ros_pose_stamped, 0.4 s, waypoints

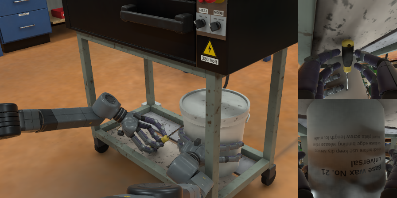R 930 111 219, 92 34 -20, -34 94 0, 151, tips 22 -115 156, 22 115 159, -22 114 159, -22 -114 159. L 859 320 160, 52 -56 -64, 82 55 18, 39, tips 22 29 175, 22 -29 175, -22 -29 176, -22 30 175. Camera 84 -572 931, 57 69 -44, 75 -66 -6
right_pose: {position: {x: 0.9300, y: 0.1106, z: 0.2193}, orientation: {x: -0.135, y: 0.762, z: 0.111, w: 0.623}}
right_gripper: {position: 0.1513}
right_thumb: {thumb_x: 0.0224, thumb_y: -0.1147, thumb_z: 0.1555}
right_index: {index_x: 0.0221, index_y: 0.1154, index_z: 0.1589}
right_middle: {middle_x: -0.0221, middle_y: 0.1144, middle_z: 0.1594}
right_ring: {ring_x: -0.0221, ring_y: -0.1144, ring_z: 0.1595}
left_pose: {position: {x: 0.8586, y: 0.3197, z: 0.1600}, orientation: {x: 0.459, y: 0.782, z: -0.122, w: 0.404}}
left_gripper: {position: 0.0391}
left_thumb: {thumb_x: 0.0218, thumb_y: 0.0291, thumb_z: 0.1755}
left_index: {index_x: 0.0221, index_y: -0.0292, index_z: 0.1754}
left_middle: {middle_x: -0.0221, middle_y: -0.0290, middle_z: 0.1758}
left_ring: {ring_x: -0.0221, ring_y: 0.0301, ring_z: 0.1754}

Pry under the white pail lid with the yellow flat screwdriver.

right_pose: {position: {x: 0.9315, y: 0.1091, z: 0.2207}, orientation: {x: -0.134, y: 0.762, z: 0.110, w: 0.624}}
right_thumb: {thumb_x: 0.0225, thumb_y: -0.1147, thumb_z: 0.1556}
right_index: {index_x: 0.0221, index_y: 0.1160, index_z: 0.1583}
right_middle: {middle_x: -0.0221, middle_y: 0.1159, middle_z: 0.1582}
right_ring: {ring_x: -0.0221, ring_y: -0.1160, ring_z: 0.1582}
left_pose: {position: {x: 0.8621, y: 0.3130, z: 0.1629}, orientation: {x: 0.461, y: 0.811, z: -0.092, w: 0.349}}
left_gripper: {position: 0.0390}
left_index: {index_x: 0.0221, index_y: -0.0291, index_z: 0.1755}
left_middle: {middle_x: -0.0221, middle_y: -0.0294, middle_z: 0.1759}
left_ring: {ring_x: -0.0221, ring_y: 0.0299, ring_z: 0.1754}
